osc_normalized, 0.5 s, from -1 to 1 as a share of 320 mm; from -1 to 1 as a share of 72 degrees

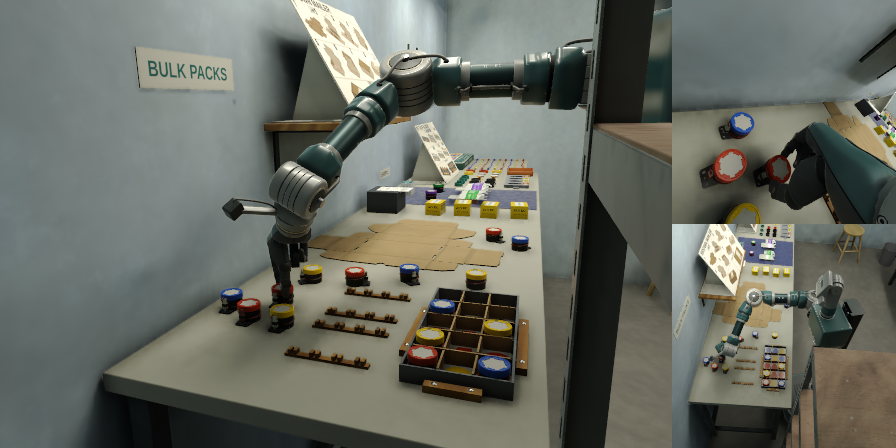R 628 -110 46, 1 -1 -100, 39 -92 2, 21, tips 15 21 124, 15 72 125, 7 43 71, -10 40 63, -21 39 56. Base. Camera 427 739 367, 11 -97 -23, -99 -11 -3

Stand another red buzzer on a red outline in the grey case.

[-0.225, 0.077, 0.122, -0.005, -0.002, 0.029, 0.87, 0.000, -0.003, 0.001, 0.000, 0.000, 0.000, 0.000, 0.000, -0.012, 0.000, 0.001, -0.008, -0.002, 0.004, -0.011, 0.000, 0.000, 0.000]
